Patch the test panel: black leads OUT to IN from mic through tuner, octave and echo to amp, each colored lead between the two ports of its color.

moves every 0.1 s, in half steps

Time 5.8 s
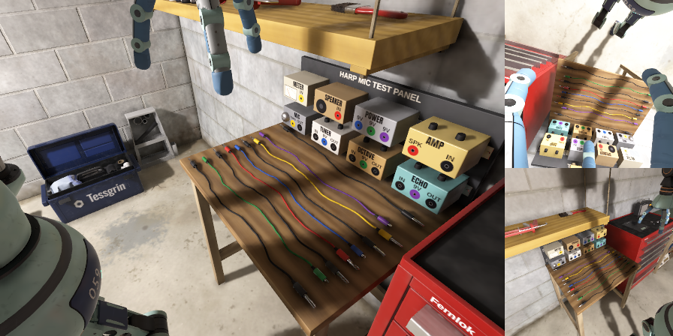C537 R487520332501600500468500595142t500418647i571541647m429541647e402446318

hold
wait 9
B504500506
B514500520
B526500538
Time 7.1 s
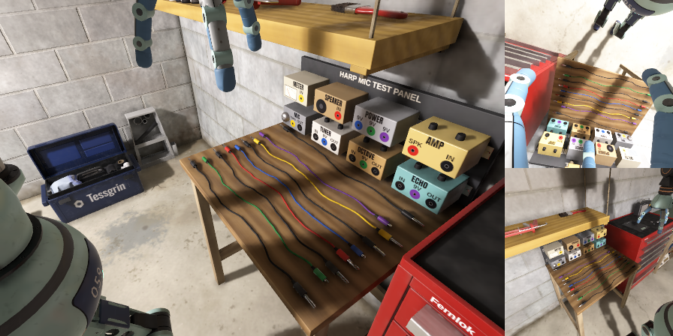C537 R488520334501600500466500594142t500418647i571541647m429541647e404446319

B535500552
B540500558
B539500557
B532500547
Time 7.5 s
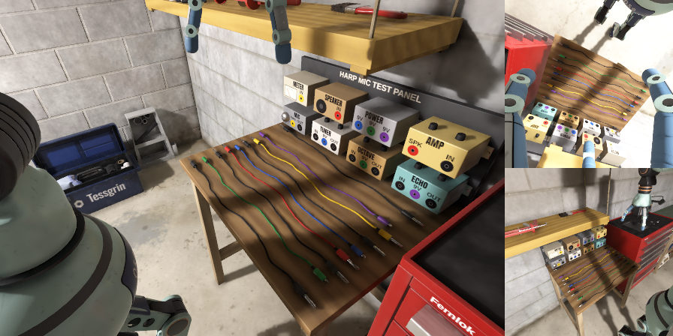C537 R500520355500600500451500587142t500418647i571541647m429541647e419446325

B521500532
B508500514
hold
hold
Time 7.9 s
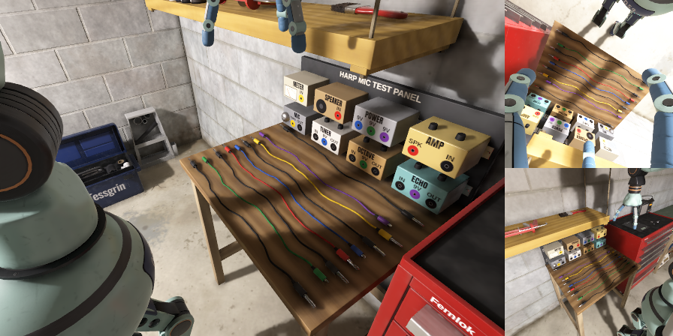C537 R503520362500600500445500584142t500418647i571541647m429541647e424446327

hold
hold
hold
hold
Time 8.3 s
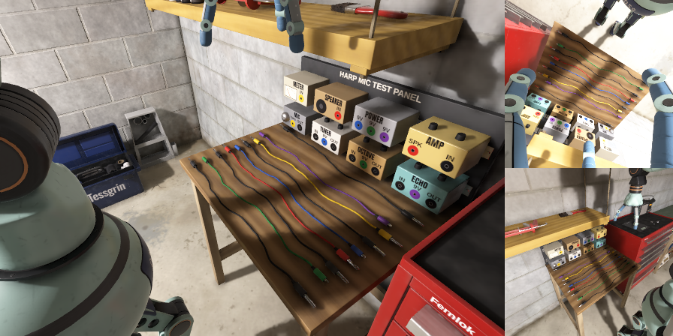C537 R503520362501600500446500584142t500418647i571541647m429541647e423446327

hold
R500502500
R500510500e500508500
R500520500e500520500
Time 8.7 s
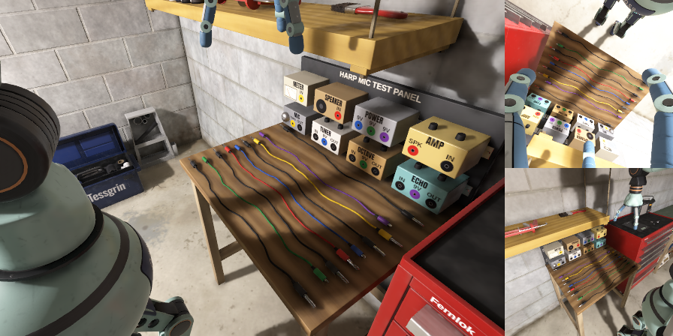C537 R503521362501600500446500584142t500418647i571541647m429541647e423446327

R498526499e500532500
R496532498500500500500e500540500
R498540499e500544500
R502546501e500544500
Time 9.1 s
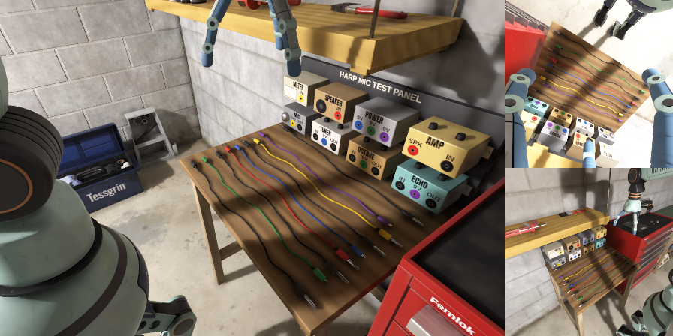C537 R502529362500600500446500584142t500418647i571541647m429541647e423454327

R502548501e502542501
R502544501e502542501
R500538500e500542500
R500540500e500540500
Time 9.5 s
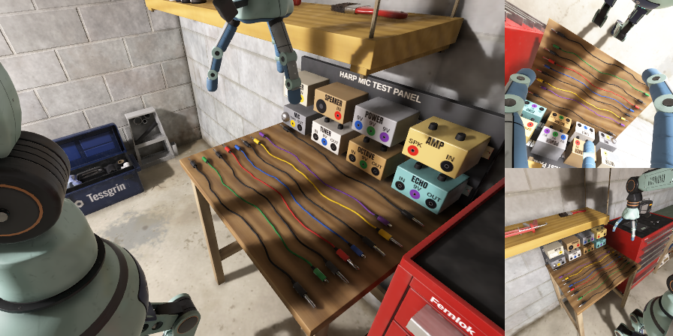C537 R503539362500600500446500584142t500418647i571541647m429541647e424464327

R500540500e500538500
R502540501e500538500
R502538501e500538500
R500540500e500538500
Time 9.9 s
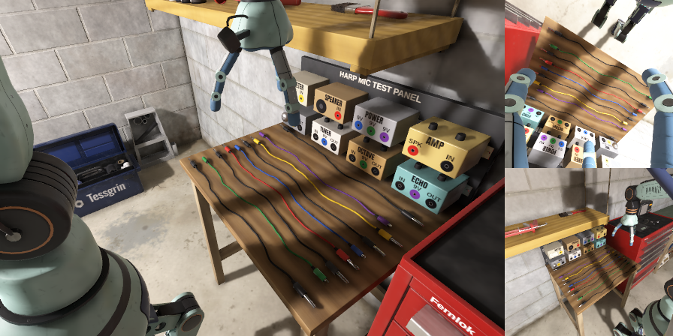C537 R503548362500600500446500584142t500418647i571541647m429541647e424472328

R500540500e500538500
R500538500e499538502
R502540501e501540503
R502542501e501542503
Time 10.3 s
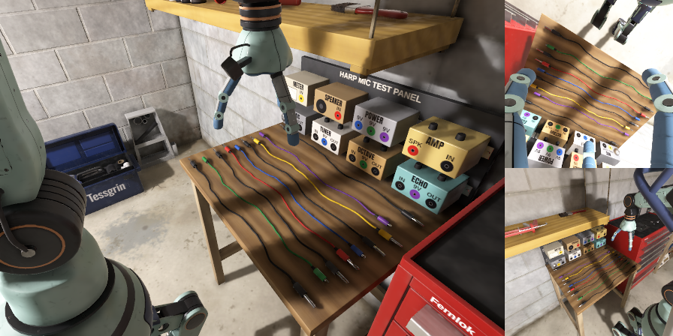C537 R503557362500600500446500584142t500418647i571541647m429541647e424481328

R500542500e499542502
R500540500e499542502
R502540501e501542503
R502542501e501542503
